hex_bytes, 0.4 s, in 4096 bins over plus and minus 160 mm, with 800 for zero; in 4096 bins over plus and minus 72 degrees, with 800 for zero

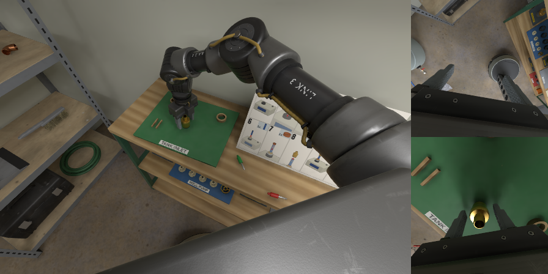R -85 603 504, 0 100 -1, 69 0 72, 60. L -600 261 60, 0 100 0, 95 0 30, 110. Base. Camera 642, 0 82 57, 100 0 0

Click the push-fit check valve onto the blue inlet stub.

803800806800800800BC2800800800800800800000800800800
